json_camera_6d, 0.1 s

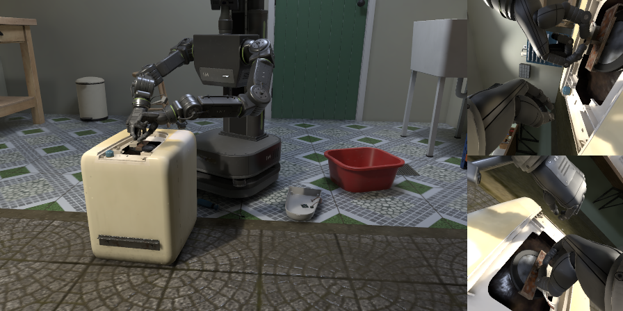R -332 -55 1345, 0 93 36, -16 36 -92, 1, tips 15 28 90, 15 47 92, 6 37 58, -9 35 52, -18 33 47. L -313 -58 1214, -44 83 -35, 89 45 -6, 2, tips 12 -32 105, 20 -47 105, 5 -47 105, -8 -34 55, -18 -33 50. Base. Camera 779, 0 -95 -31
{"right": {"position": [-0.332, -0.055, 1.345], "rotation": [0.987, 0.054, -0.153, -0.163, 0.358, -0.919], "gripper": 0.001, "thumb": [0.015, 0.028, 0.090], "index": [0.015, 0.047, 0.092], "middle": [0.006, 0.037, 0.058], "ring": [-0.009, 0.035, 0.052], "little": [-0.018, 0.033, 0.047]}, "left": {"position": [-0.313, -0.058, 1.214], "rotation": [-0.110, 0.337, 0.935, 0.891, 0.450, -0.057], "gripper": 0.002, "thumb": [0.012, -0.032, 0.105], "index": [0.020, -0.047, 0.105], "middle": [0.005, -0.047, 0.105], "ring": [-0.008, -0.034, 0.055], "little": [-0.018, -0.033, 0.050]}, "base": [0.000, 0.000, 0.000]}

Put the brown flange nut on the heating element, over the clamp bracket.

{"right": {"position": [-0.332, -0.055, 1.346], "rotation": [0.987, 0.054, -0.154, -0.162, 0.446, -0.880], "gripper": 0.001, "thumb": [0.015, 0.030, 0.090], "index": [0.016, 0.045, 0.091], "middle": [0.006, 0.037, 0.058], "ring": [-0.009, 0.034, 0.052], "little": [-0.018, 0.033, 0.046]}, "left": {"position": [-0.314, -0.058, 1.215], "rotation": [-0.110, 0.337, 0.935, 0.891, 0.450, -0.058], "gripper": 0.003, "thumb": [0.012, -0.031, 0.104], "index": [0.020, -0.047, 0.105], "middle": [0.005, -0.047, 0.106], "ring": [-0.008, -0.034, 0.056], "little": [-0.018, -0.033, 0.050]}, "base": [0.000, 0.000, 0.000]}
